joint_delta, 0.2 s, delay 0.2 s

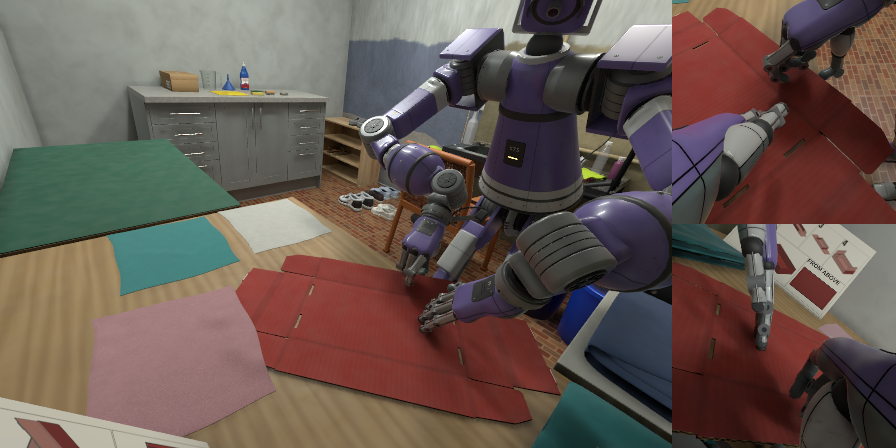R joints 78 17 -93 102 5 -71 81, 472 83 8, 19 7 -98, 93 30 21, 29, tips 16 16 107, 16 78 107, 6 44 74, -10 40 66. L joints 78 40 -55 66 85 -90 -38, 486 252 40, -48 19 -85, -36 85 39, 30, tips 56 -104 75, 27 -144 97, 5 -154 101, -17 -145 98. Torso joints 443. Base. Camera 934 393 406, -54 -70 -46, -81 57 8

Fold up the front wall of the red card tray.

R501489509485514487500499t500500500i500500500m500500500r500500500 L499499499500499500501501t500500500i500501500m500500500r500500500 B500500500
